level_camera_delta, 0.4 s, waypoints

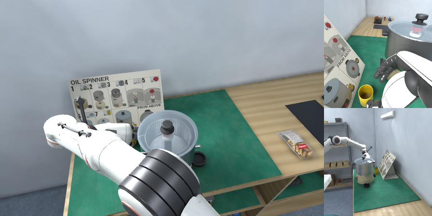R -179 666 499, 1 87 50, 100 1 -4, 62, tips 21 25 177, 33 108 178, 9 109 178, -14 57 94, -30 55 85. Base. Camera 789, -3 71 70, 100 4 0

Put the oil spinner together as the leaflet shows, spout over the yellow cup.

R502554532500500500501t500499500r500501499l500500500
